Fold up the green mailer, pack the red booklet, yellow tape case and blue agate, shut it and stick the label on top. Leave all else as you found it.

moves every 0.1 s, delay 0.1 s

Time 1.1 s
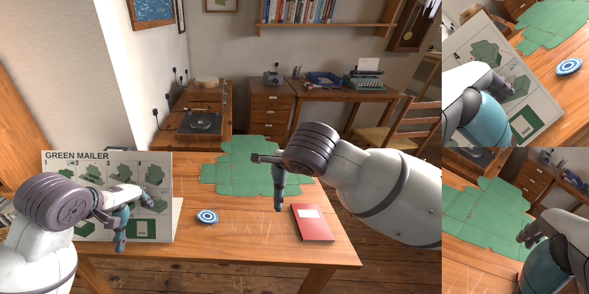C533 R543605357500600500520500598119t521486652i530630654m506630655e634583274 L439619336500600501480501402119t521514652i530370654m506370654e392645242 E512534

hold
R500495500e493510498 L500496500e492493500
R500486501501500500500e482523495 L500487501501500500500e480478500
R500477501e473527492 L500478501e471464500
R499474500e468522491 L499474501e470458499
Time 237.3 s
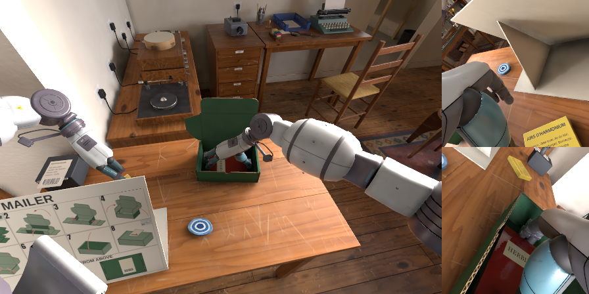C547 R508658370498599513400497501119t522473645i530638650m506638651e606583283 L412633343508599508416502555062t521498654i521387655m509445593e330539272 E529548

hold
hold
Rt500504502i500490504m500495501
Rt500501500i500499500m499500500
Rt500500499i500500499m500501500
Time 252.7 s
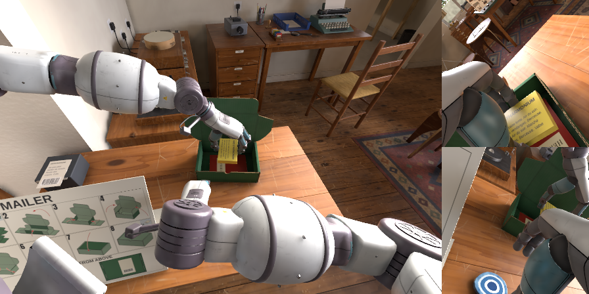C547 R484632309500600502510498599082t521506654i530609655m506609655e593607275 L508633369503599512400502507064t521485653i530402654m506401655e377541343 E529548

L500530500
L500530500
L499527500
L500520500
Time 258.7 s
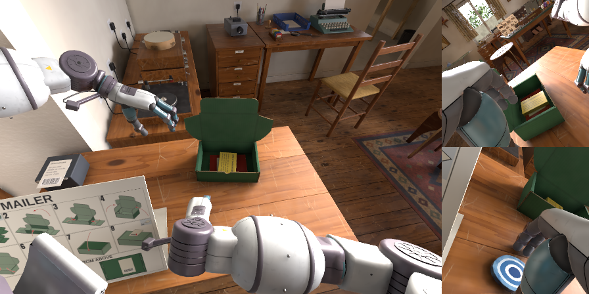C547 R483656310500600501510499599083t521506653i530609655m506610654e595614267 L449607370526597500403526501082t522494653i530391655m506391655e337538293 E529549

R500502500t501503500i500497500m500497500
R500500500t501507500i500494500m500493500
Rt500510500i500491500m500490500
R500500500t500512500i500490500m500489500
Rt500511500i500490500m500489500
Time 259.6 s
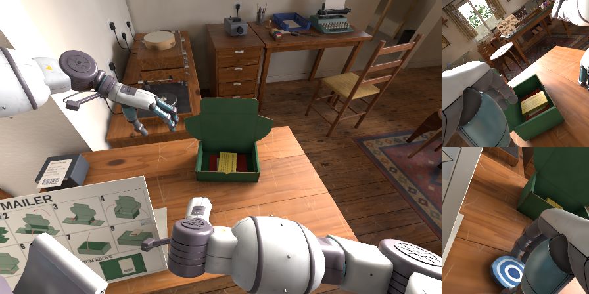C547 R483656310500600501510499599050t521519654i530590655m505589655e595614267 L449607370526597500403526501082t522494653i530391655m506391655e337538293 E529548

Rt501511498i500495498m501500498
Rt501518497i500492497m501498498
Rt501519498i500490498m500496499
Rt502519498i500488498m500493499
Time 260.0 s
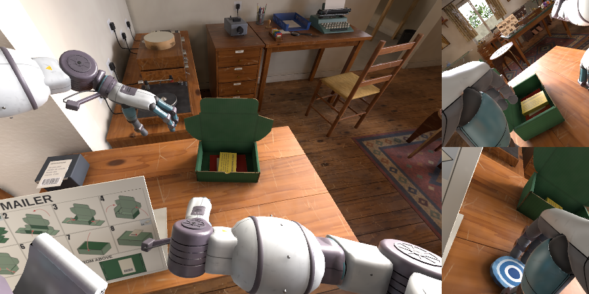C547 R483656310500600501510499599050t521520653i530590654m506590654e595614267 L449607370526597500403526501082t522494653i530391655m506391655e337538293 E529548

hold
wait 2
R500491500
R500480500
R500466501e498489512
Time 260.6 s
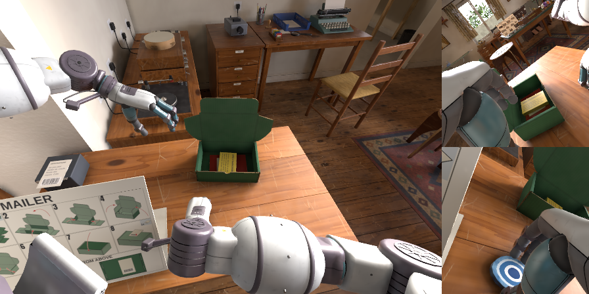C547 R484654310500600502510498599049t521520653i530589655m506590655e595613268 L449607370526597500403526501082t522494653i530391655m506391655e337538293 E529548

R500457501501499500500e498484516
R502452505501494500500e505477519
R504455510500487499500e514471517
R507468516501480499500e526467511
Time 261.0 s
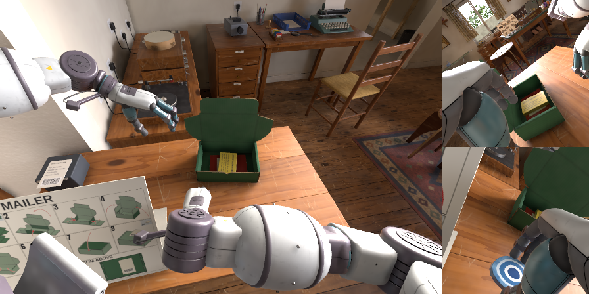C547 R484637311500600503505497600041t522525653i530586654m506588654e597605274 L449607370526597500403526501082t522494653i530391655m506391655e337538293 E529548

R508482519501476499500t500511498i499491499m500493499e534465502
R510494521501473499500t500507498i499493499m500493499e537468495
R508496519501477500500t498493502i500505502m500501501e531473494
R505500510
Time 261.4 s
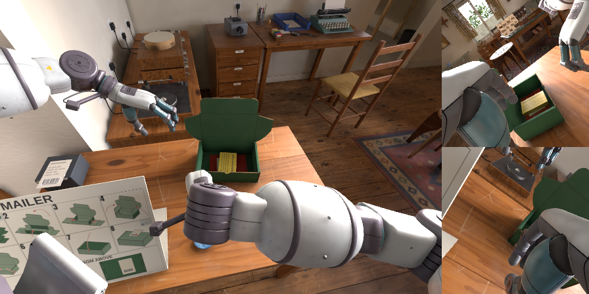C547 R487630319502600505472496596013t523542650i529573652m506578652e609592275 L449607370526597500403526501082t522494653i530391655m506391655e337538293 E529548

Rt499498501i500502501m500501501
Rt500500501i500502501m500500501
R499501497500499500500t500499501m500502501
R500505490500495500500t500490501i500510501m500510501
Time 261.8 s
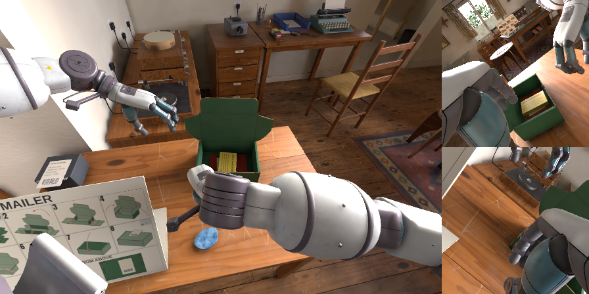C547 R488630320500600505466495594025t521535653i530580655m506582654e611591274 L449607370526597500403526501082t522494653i530391655m506391655e337538293 E529548

R502509481499491500500t500480501i500520501m500517501
R503513473498488500500t500476500i500524500m500517500
R503515469498487501500i500517499m500516499e518499483
R503516469498487501500
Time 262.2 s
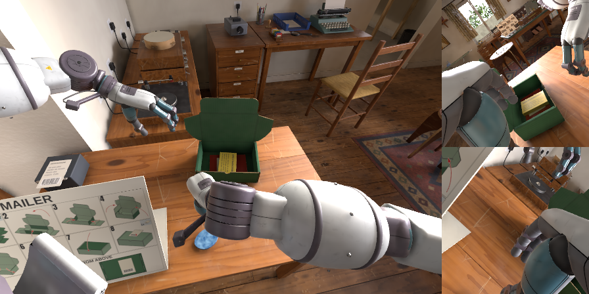C547 R488634312500600504454497589067t521513654i530603656m506600655e616591269 L449607370526597500403526501082t522494653i530391655m506391655e337538293 E529549

R503514473499488501500
R502511478499490500500
R502508485499493500500
R501504493
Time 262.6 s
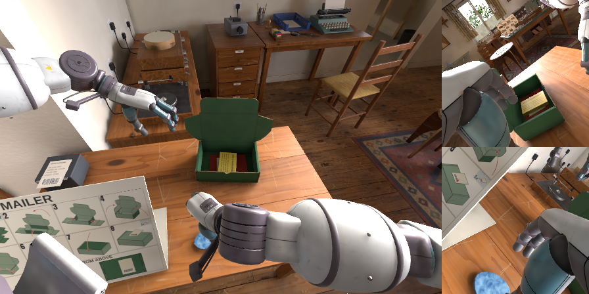C547 R489639301499600503441497581079t521508653i530607655m506607654e620591264 L449607370526597500403526501082t522494653i530391655m506391655e337538293 E529548

hold
hold
hold
R500507500
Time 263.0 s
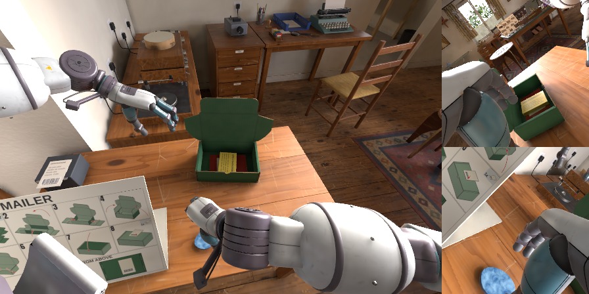C547 R489640300499600502440498580079t521508653i530607655m506607654e621591263 L449607370526597500403526501082t522494653i530391655m506391655e337538293 E529549

R500516500
R499525500e499511492
R499528500500501500500e499512492
R499527500
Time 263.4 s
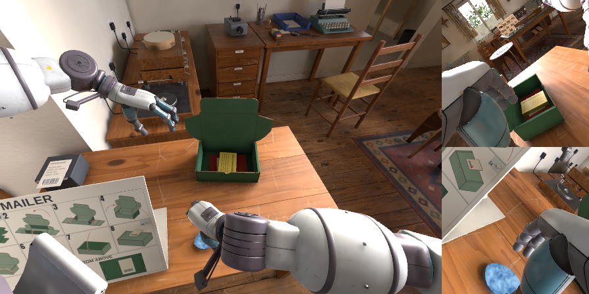C547 R489648301499600502440498580079t521508653i530607655m506607654e620595261 L449607370526597500403526501082t522494653i530391655m506391655e337538293 E529548

R500526500
R500519500500501500500
R500515500
hold
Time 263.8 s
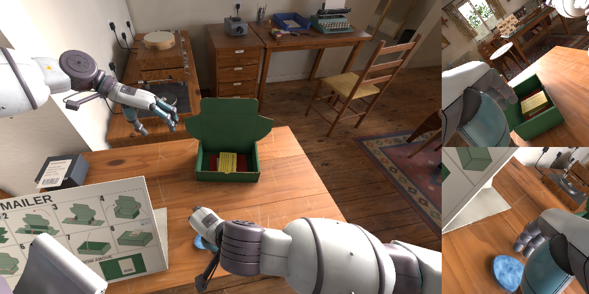C547 R489656300499600502441498581079t521508653i530607655m506608654e619600258 L449607370526597500403526501082t522494653i530391655m506391655e337538293 E529549

R500504500
hold
hold
Rt500505500i500497500m500497500
R500503500501500501500t500508500i500493500m500493500
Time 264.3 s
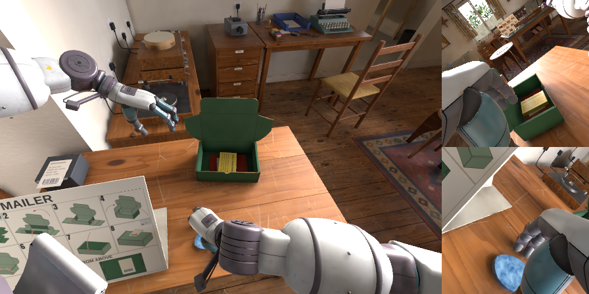C547 R489656301500600501441499581079t521508653i530607655m506607654e619600258 L449607370526597500403526501082t522494653i530391655m506391655e337538293 E529549

Rt500512500i500490500m500490500
Rt501513500i500489500m500489500
R500503500t501513500i500489500m500489500
Rt501512500i500489500m500489500
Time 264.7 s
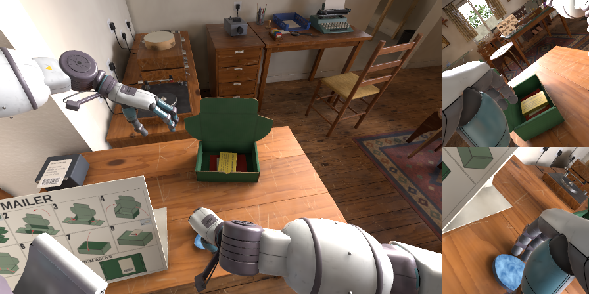C547 R489656300499600501441499581060t521514653i530594655m506594654e619600258 L449607370526597500403526501082t522494653i530391655m506391655e337538293 E529548

Rt501512500i500493500m500495500
R500503501t501512500i500495500m500495500
Rt501503500m500499500
Rt501511499i500492498m500496499
Rt501519497i500487497m500494498
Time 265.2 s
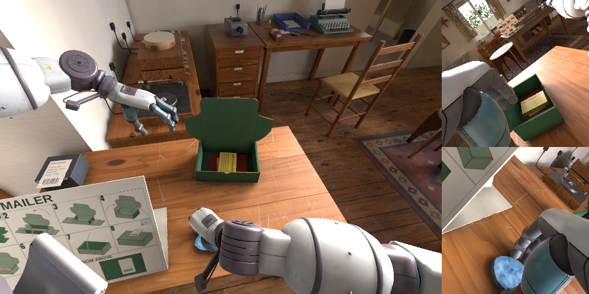C547 R489656301499600501441499581051t521517654i530589655m506588655e619600258 L449607370526597500403526501082t522494653i530391655m506391655e337538293 E529548

Rt501523497i500487497m500494498
Rt502525496i500486497m500492498
Ri500485497
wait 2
R500501500
R500498500
R500495500
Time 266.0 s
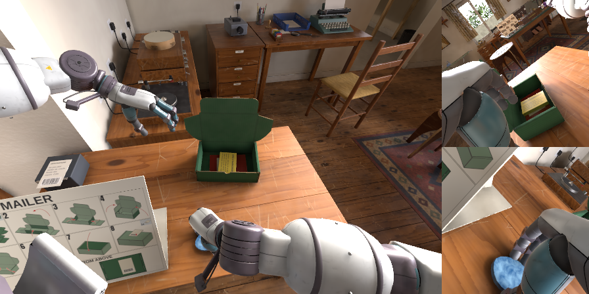C547 R489656300499600501441499581049t521517653i530587655m506586654e619600258 L449607370526597500403526501082t522494653i530391655m506391655e337538293 E529548

R500492500
R500488500e502492505
R500487500
R500490500
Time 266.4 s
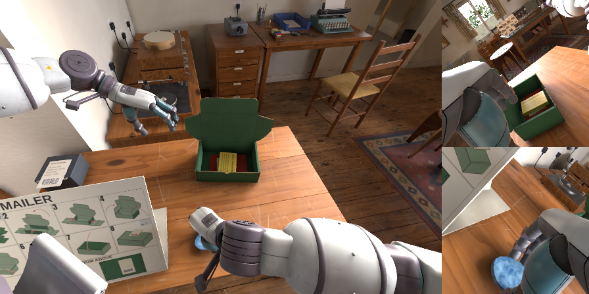C547 R489653300499600502441498581049t521517653i530587655m506586654e620598259 L449607370526597500403526501082t522494653i530391655m506391655e337538293 E529548

R500496500
hold
hold
hold
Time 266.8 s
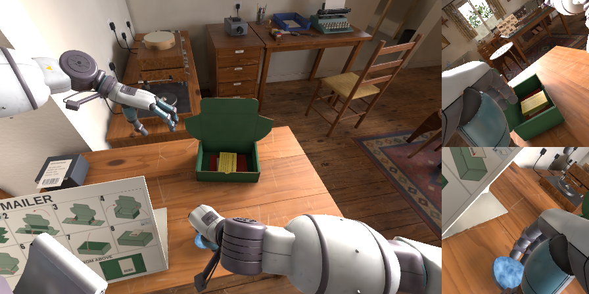C547 R489651300499600502441498581049t521517653i530587655m506586654e620597259 L449607370526597500403526501082t522494653i530391655m506391655e337538293 E529548

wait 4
R502495507500498500500
R504490516500496500500
R507483528501493500500
R508480535501491500500e509464518
R510476540501490499500e509458521
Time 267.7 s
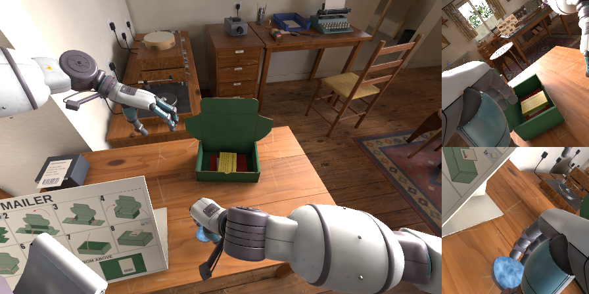C547 R491647308499600503436497577049t521517653i530587655m506586654e623588264 L449607370526597500403526501082t522494653i530391655m506391655e337538293 E529548

R510475543501490499500e507456521
R511476544502490500500e506458518
R511478545502489500500
R512483546501488500500
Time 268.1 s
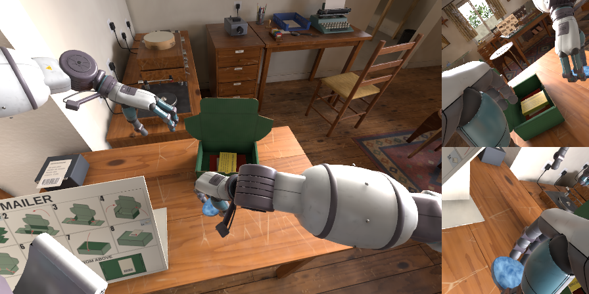C547 R495637325499600505426496567049t521517653i530587655m506586654e625571272 L449607370526597500403526501082t522494653i530391655m506391655e337538293 E529549

R512487548501488500500
R512493549502488500500
R511496548502488500500e491474516
R511497547502489500500e490478515
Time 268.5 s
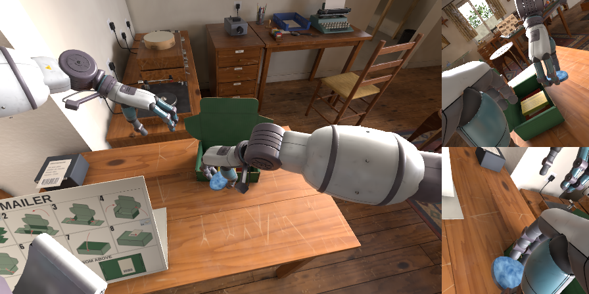C547 R500632344499600507415496553049t521517653i530587655m506586654e623558278 L449607370526597500403526501082t522494653i530391655m506391655e337538293 E529548

R511496545502490500500
R510498538502491500500
R508498532502492500500
R506499523501494500500
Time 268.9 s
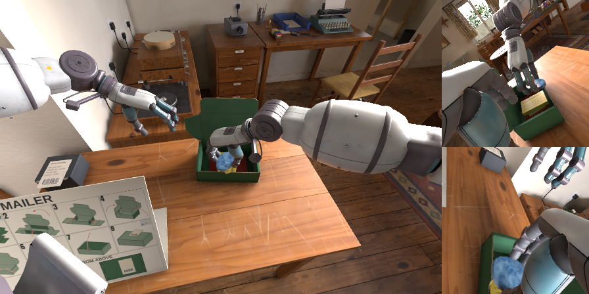C547 R504631361498600509409495541049t521517653i530587655m506586654e619556283 L449607370526597500403526501082t522494653i530391655m506391655e337538293 E529549

R504499517501496499500e493500506
R502499509501498499500e496498504
Re498498502
hold
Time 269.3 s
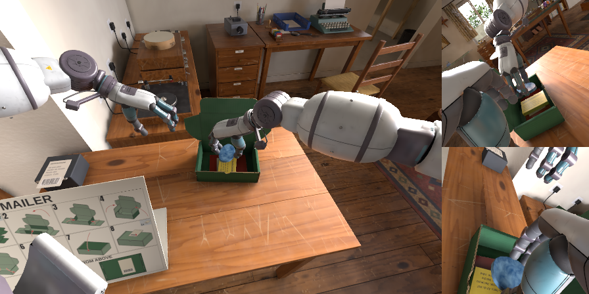C547 R505631367498600510407495536049t521517653i530587655m506586654e617556284 L449607370526597500403526501082t522494653i530391655m506391655e337538293 E529549

hold
hold
hold
R500509501
R500518500t501524496i499485496m501492498
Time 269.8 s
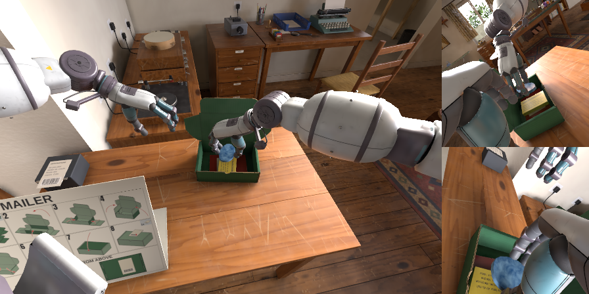C547 R505631367498599510407495536049t521517653i530587655m506586654e617557284 L449607370526597500403526501082t522494653i530391655m506391655e337538293 E529549

R500526500e496514500
R500526500e496513500
R500524500e496512500
R500519500e497511499
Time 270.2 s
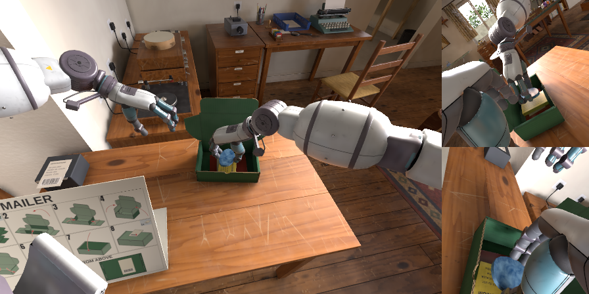C547 R505641367498600510407495536049t521517653i530587655m506586655e615562284 L449607370526597500403526501082t522494653i530391655m506391655e337538293 E529548

R500514500e497508500
R500512499e498507500
R500507500e499504500
R500503500e499502500
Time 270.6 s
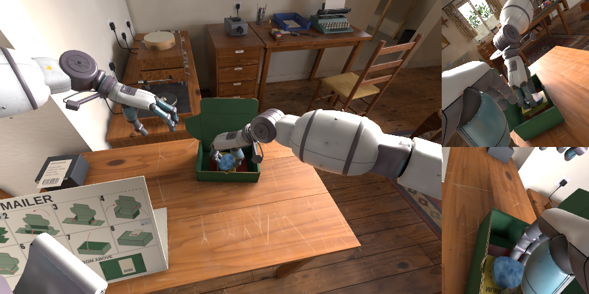C547 R505647367498600510407495536049t521517653i530587655m506586655e614565284 L449607370526597500403526501082t522494653i530391655m506391655e337538293 E529548

Re500499500
hold
hold
Rt500512499i500493499m500496499
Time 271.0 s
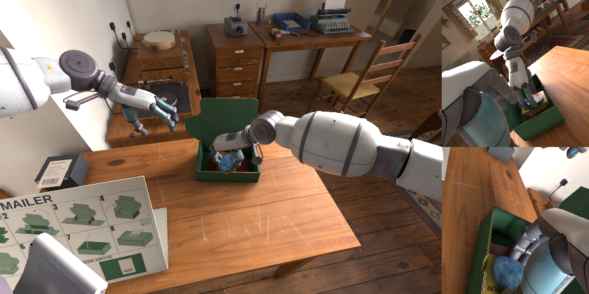C547 R505647367498600510407495536049t521517653i530587655m506586655e614565284 L449607370526597500403526501082t522494653i530391655m506391655e337538293 E529548

Rt501500500i500499500m500499500
Rt500499500i500501500m500501500
hold
Rt500501500i500501500m500501500
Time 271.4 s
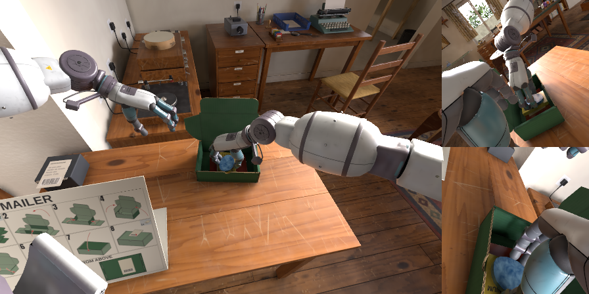C547 R505647367498600510407495536052t521515653i530588655m506587655e614565284 L449607370526597500403526501082t522494653i530391655m506391655e337538293 E529548

Rt500499500i500501500m500502500
Rt500496500i500505500m500505500
Rt500495500i500511500m500511500
Rt500497500
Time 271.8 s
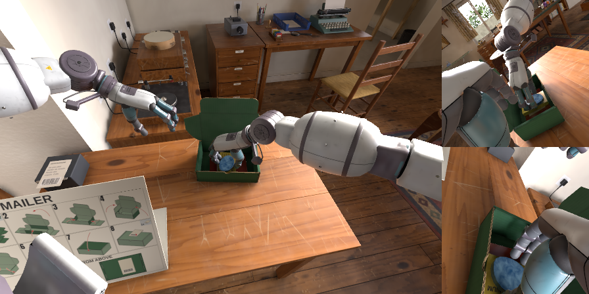C547 R505647367498599510407495536061t521512653i530594655m506593655e614565284 L449607370526597500403526501082t522494653i530391655m506391655e337538293 E529548

Rt500501500
Rt500503500
Rt500504500
R500496500
R500488500t500503500
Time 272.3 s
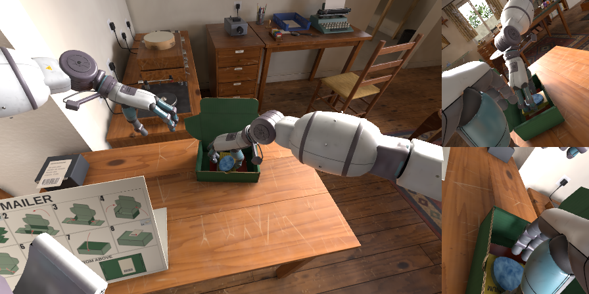C547 R505647367498600510407495536064t521515653i530600655m506599655e614565284 L449607370526597500403526501082t522494653i530391655m506391655e337538293 E529548

R500478500
R500471500t500501500
R500467500e505480502
R500467500e504479502
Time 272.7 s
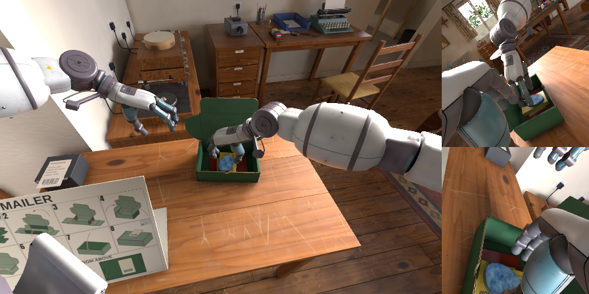C547 R505636367498599510407495536062t521516653i530600655m506599655e616559284 L449607370526597500403526501082t522494653i530391655m506391655e337538293 E529548

R500471500e503482501
R500477500e502488500
R501486500e501493501
R500494500e500497501
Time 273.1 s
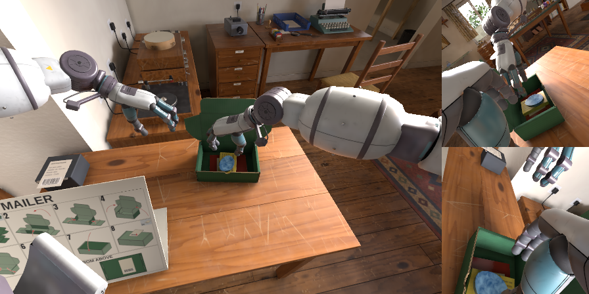C547 R506627367499599510407495536062t521516653i530600655m506599655e617554285 L449607370526597500403526501082t522494653i530391655m506391655e337538293 E529548

Re500499501
hold
hold
R508500499499497501500t500502500i500498500m500498500 L508505498500500501500t499498500i500502500m500502500
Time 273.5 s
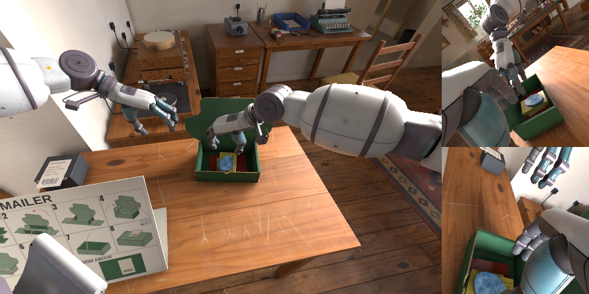C547 R505626367498600510407495536062t521516653i530600655m506599655e617553284 L449607370526597500403526501082t522494653i530391655m506391655e337538293 E529549

R517502498499494503500t500505500i500495500m500494500 L517511496t499494500i500505500m500505500
R529505497498490504500t500508500i500491500m500491500 L529519493500500503500t500491500i500509500m500508500
R537507495498488505500t500510500i500490500m500490500 L537524492500500504500t500490500i500510500m500510500
R544506495497485506500t500511500i500494500m499494500e515523478 L544528490500500504500t500489500i500511500m500511500
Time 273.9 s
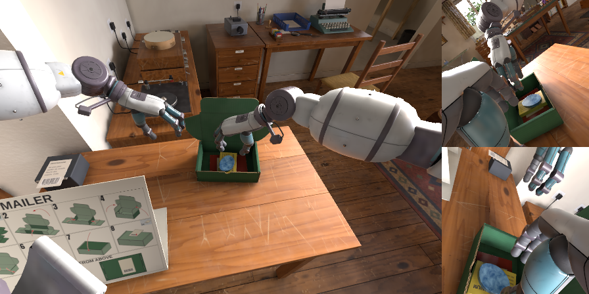C547 R515627366493599508403491525046t521524653i530591655m506590655e622560279 L459614368522597500403522501065t521485653i530400655m506400655e340538300 E529548

R548508494497484506500t500503500i500494500m499494500e512523479 L545531489500500504500t500490500i500510500m500511500
R544510495497485506500t500503500e507521484 L543534490500500503500t500491500i500511500m500511500
R536516495497487505500t500502499i500497499m500498499e503520489 L537537493500500502500t500491500i500505500m500505500
R524522498498492503500t501509498i500494498m501497498e499517495 L525538496t500498500i500505500m500504500
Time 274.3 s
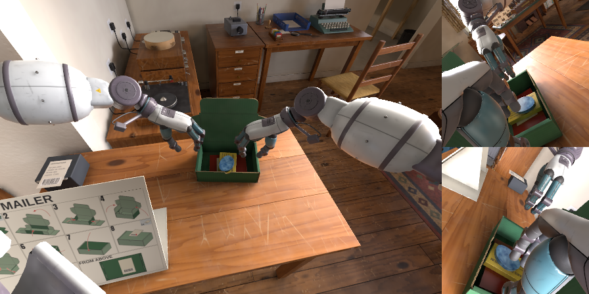C547 R532632363484599502402483505034t521530653i530585655m505584655e626569272 L475627364518598499402518501040t521473653i530413655m506413655e349540315 E529548

R512525499499496501500t500502500i500499500m501500500 L515536499501500500500t500497500
R504525500t500502500i500498500m500499500 L505533500501500500500
R501523500t500506499i500496500m500498500 L501529499t501491498i500506499m500504499
R500520500t500498500i500502500m500501500 L499523499t500498500i500499500m500501500
